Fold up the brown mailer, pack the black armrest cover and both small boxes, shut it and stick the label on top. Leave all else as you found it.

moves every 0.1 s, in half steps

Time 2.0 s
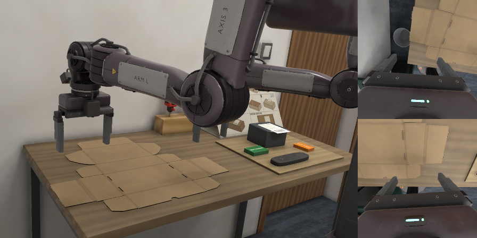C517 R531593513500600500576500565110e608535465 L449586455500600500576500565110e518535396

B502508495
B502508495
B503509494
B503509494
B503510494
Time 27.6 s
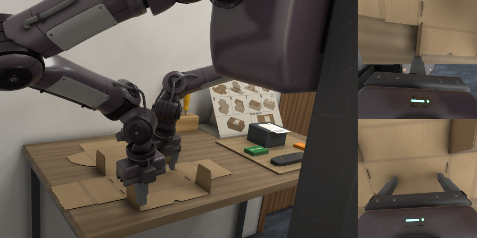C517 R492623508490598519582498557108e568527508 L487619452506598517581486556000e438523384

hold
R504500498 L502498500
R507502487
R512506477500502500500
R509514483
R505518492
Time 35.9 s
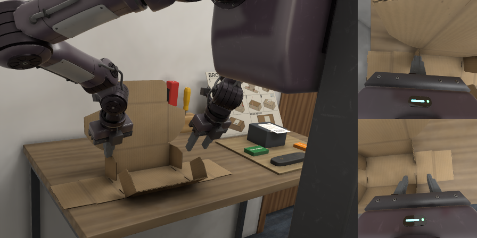C517 R521599508472587542583500555050e605516518 L456607495487589543583485554000e436518398

R500500498
hold
R500502500
R500522498 L501514492
R500546496 L503516488
R502574496e482504501 L505518486
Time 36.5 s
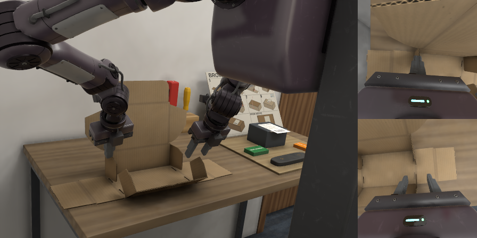C517 R521607507473587541583500555050e605517518 L457607494487589543583485554000e436518398

R502592498e470506502 L505516486
R500580502e468510498
R498556506e474510496 L498514494
R493530512
R486510519500500500490
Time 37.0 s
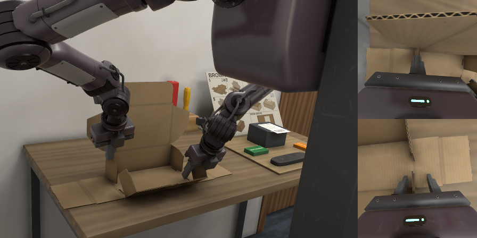C517 R520623509473587542583500555050e598520517 L458608493487589543583485554000e436518397

R475498532
R467498544500500500474
R462506547
R461512543500500500474e468504500
R467516532e466504499
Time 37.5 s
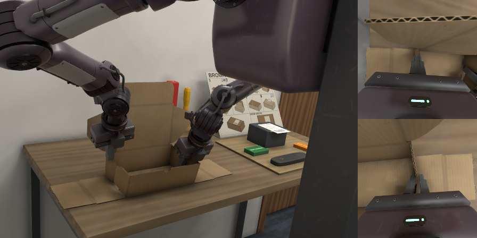C517 R512622518472587540583501556012e594520517 L458608493487589543583485554000e436518397

R474518522504500500488
R485512511
L496510498
hold
L496508498
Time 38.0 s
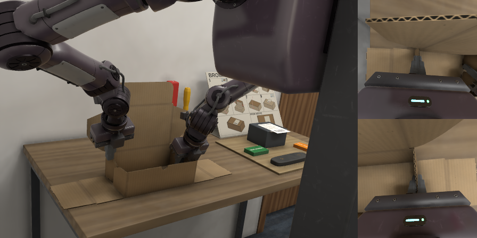C517 R509623521473587541583500556002e590520517 L458608493487589543583485554000e436518397

L494498494498500500500
L489488487498500496500
L472480468501500490500
L454476446505500482500
L438488425508502477500
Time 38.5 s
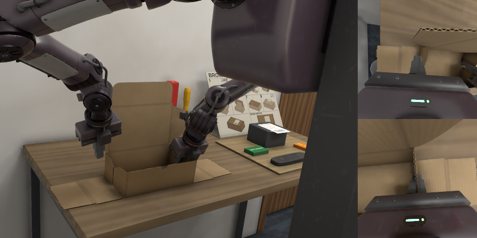C517 R508623521472587541583500556002e590520517 L452604486494590544581479554000e433514387

L428502416508502473500e489456409
L420516422510502473500e496462427
L417528433512502473500
L416538445514500475500
L419540458516500477500
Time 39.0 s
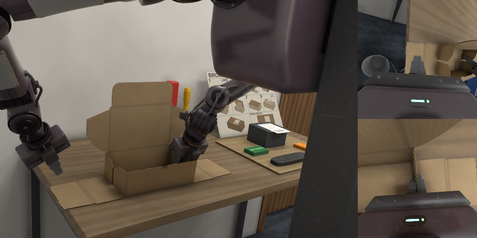C517 R508623521473587541583500556002e590520517 L430610466516583553574454550000e432507370

L440532469513500483500
L463520483509500491500
L485510493
hold
L504498500500498500500
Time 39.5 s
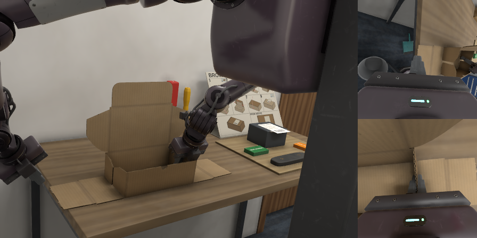C517 R508623521473587541583500556002e590520517 L420615461524577559569444546000e433510371

L502498500
hold
hold
hold
L504498500
L506498502
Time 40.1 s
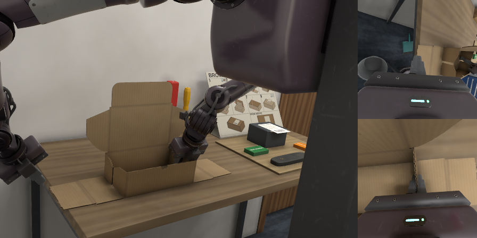C517 R508623521472587541583500556002e590520517 L420615461523577559569444546000e433510370

hold
hold
hold
R504510500498502506500 L504518498
R504510500493502513500 L506538498500498500500
R504510500491500515500 L510540501502498496500
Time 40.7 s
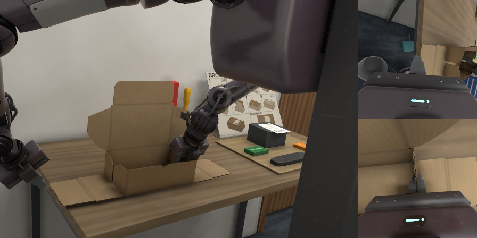C517 R508623521469587539583505555002e593520518 L421619461523577559568444547000e434512372

R504510500493500513500 L515528511507500490500
R504510500495500508500 L538516527514500481500
L563506543518500475500
L578502550511500483500e511524519
L582496554e505512518
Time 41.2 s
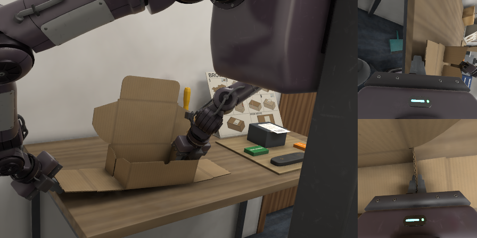C517 R508623522464586536583512555002e595519518 L431623468534567566559430540000e437520377

R502510500502500498500 L576492552
R500510496504500496500 L567492541500500500540
R498510494504500496500 L552484532500500500540
R493510489502498496500 L550468530502502498540
R489510485500498500500 L552462530502504498540
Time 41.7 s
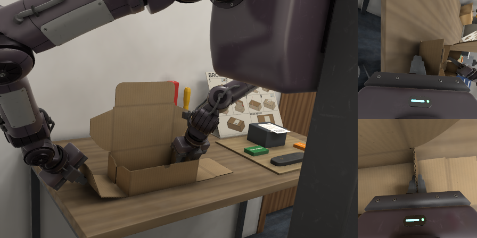C517 R509623523472587541584501554003e592520517 L445619478533567567558430541000e437520377

R489510487502498498500 L552462530502504498540
L540468523502502498540
L529480516500502498532
L517482507
L514472505
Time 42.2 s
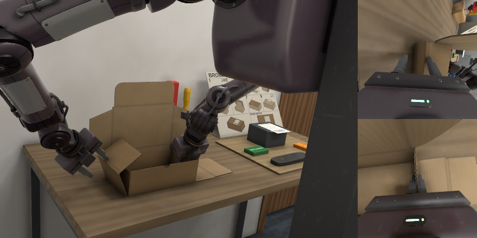C517 R509623523473587541584500555003e591521517 L452611483534566567558429540052e436518376

L517470509
L529474518
L538484525
L540496525500500502500
L536506521491502509500
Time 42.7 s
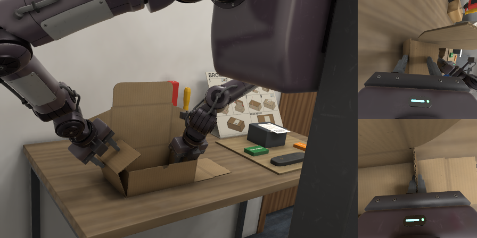C517 R508623522473587541583500555003e591521517 L460605488534566567559430540052e436518377

L529514514482502521500
L523522510471504534500e497502560
L516528505461504543500e500502582
L510534505458504547500e512510599
L506538502458504545500
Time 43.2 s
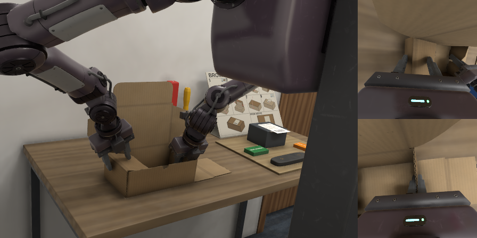C517 R508623522473587541583500555003e591521517 L465612491511589544577465553052e436520394

L500540500461502539500
L496542498467500534481
L490538501480500525500
L484530503491500517500
L482522499497500514500
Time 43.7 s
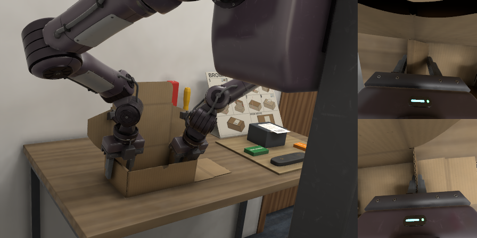C517 R508623522473587541583500555003e591521517 L465621492487597521583499556052e444524414

L485514493501500510500
R502510494 L481506486503500508500
R506510496502500500500 L477500482503500508500
R512510501 L469498480505500512500
R515510507 L468496477505500516500e485488485
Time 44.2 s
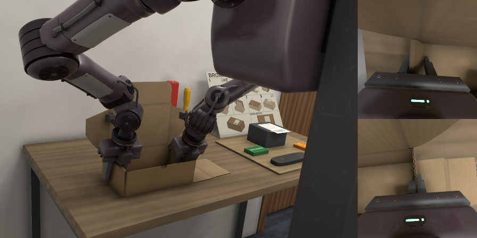C517 R507623521472587540583501556002e591521517 L461622490478594525583505556035e443524411

R521510510 L468496477503498516500
R523510512 L473498480501498512500
L481500484499500508500
hold
L489502491
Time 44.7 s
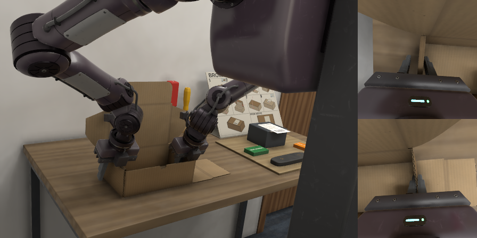C517 R508623521471587540582501557003e591520517 L457621488472592528583508556034e441522409

L491504491498498504500
R515510509 L492512493
R513510507 L494524496498500504500
R510510507e494498502 L494532498
R508510505 L494538500
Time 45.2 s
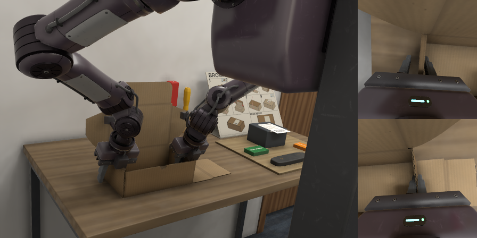C517 R508623522472587541583501556003e591520517 L457623488471592528583509556034e442523409

R506510502 L496540502498498502500
R504510500 L498538504500498500500
R502510500 L500536506504498502500
R500510498 L501532508506498502500
L509512511508498497500
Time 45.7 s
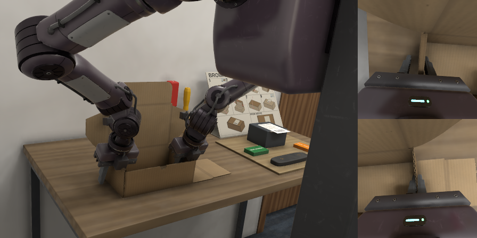C517 R508623521472587541583500556002e590520517 L458624488475593528583505555033e442524409

R502510500502500500522 L515490513510498495467
R502510500 L515488511508498499500
hold
L504496500
Le500492506
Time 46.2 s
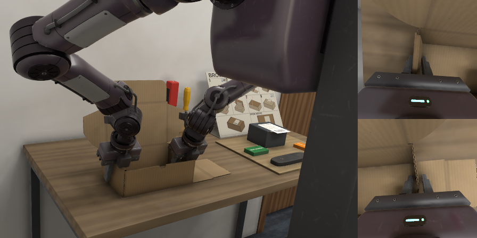C517 R507623522473587541583500555024e590520517 L460623491478592532583500556021e441523407

hold
hold
hold
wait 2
L502496498
hold
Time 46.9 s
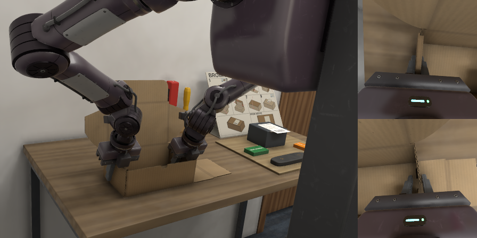C517 R507623522473587541583500556024e590520517 L460623490478592532583501556009e441522408

L502498498
hold
hold
R504506494502500502476 L502498498502500500524
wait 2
L502498500
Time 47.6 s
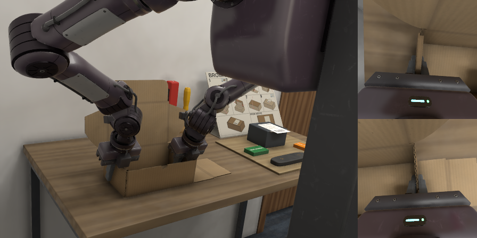C517 R507623522472587540583501556003e590520517 L460622490477592532582500557014e441522407

R506508496
hold
hold
hold
R508506499 L494498496496500502500
R514506501 L481498488487500509500
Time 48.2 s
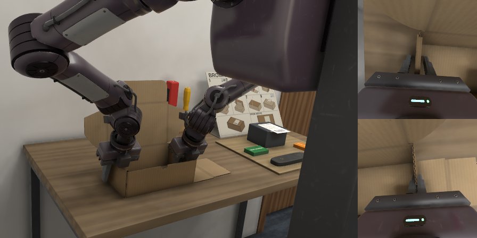C517 R507623522472587540583501556002e590520517 L460622490477592532583501556033e441522408

R518506503 L479496488487500511500
R516506503 L487494491495500510500
L489502489499500510500
L489516491
R510508501504502498500 L490528495
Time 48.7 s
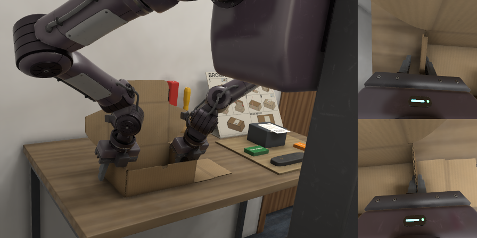C517 R509623522472587540583500556002e591520517 L458623489471592528583509556034e442523409

R506506500 L492534497
R504506498 L492536497
R502506498 L494536498500498502500
R498506496 L496536500502498500500
R496506496 L498534502
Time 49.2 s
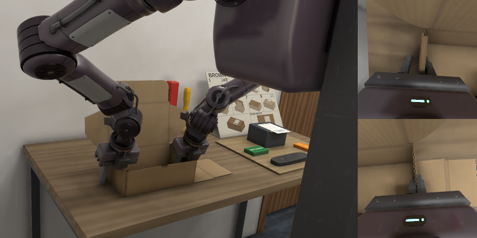C517 R509623522473587540583500556002e590520517 L458624489474592528583507555033e443524410

R496506496 L502520504506498500500
R496506496 L509496509510498495500e492494493
R496506496502500502522 L513486509510498495467
L510488505
hold
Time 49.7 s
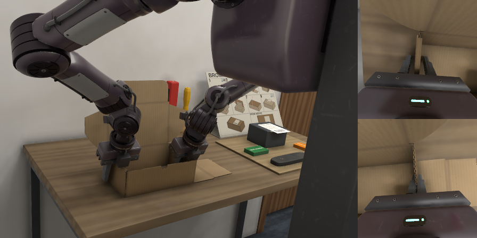C517 R508623522473587540583500556002e591520517 L460623491479592532583500556032e441522408

hold
L502498498
hold
hold
hold
